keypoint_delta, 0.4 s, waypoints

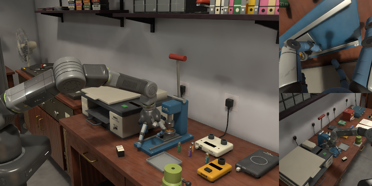R 61 570 1165, 13 97 19, -81 -1 58, 53, tips 0 -32 135, 114 0 129, 0 37 138, -115 0 129. Camera 617, 0 30 95, 100 1 0

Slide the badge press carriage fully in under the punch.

R499497502515499499490500509t500487506i500500501m500500500r500500500
